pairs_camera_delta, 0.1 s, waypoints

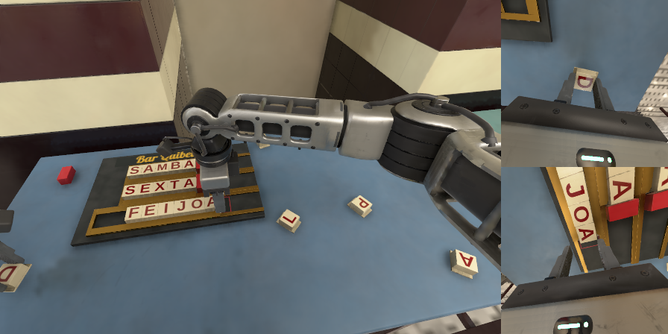R -67 64 507, 0 70 72, -14 -71 69, 48. L -413 178 393, 0 69 72, 0 72 -69, 33. Base. Head 0 46. Camera 468, 0 -70 -72

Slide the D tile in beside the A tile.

R: position x=+114 y=+16 z=-23 rotation rx=+0.0 ry=+2.8 rz=+2.9 | L: position x=+98 y=-42 z=+24 rotation rx=-0.1 ry=+31.4 rz=+32.5 grip=-11 | base forward=+0 left=+0 turn_left=+0.0 | head pan=-0.8 tilt=-0.3
